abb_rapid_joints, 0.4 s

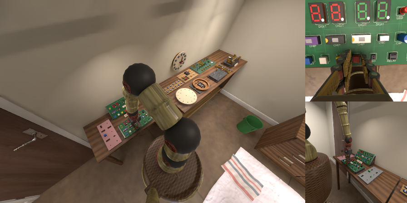R joints -2 6 49 109 0 15 3, 414 16 58, 0 0 -100, -1 -100 0, 22. Torso joints 276. Base. Camera 33 145 959, 45 -38 -81, -64 -77 0
MoveAbsJ [-2.2,5.6,49.4,109.4,-0.2,15.3,3.2], vmax, fine, tool0;
g_MoveTo 21.9;
Set_torso [276.3];
Set_base [0.0,0.0,0.0];

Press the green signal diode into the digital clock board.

MoveAbsJ [-2.0,4.2,48.7,110.3,-0.2,16.6,2.9], vmax, fine, tool0;
Set_base [0.0,-0.1,0.0];
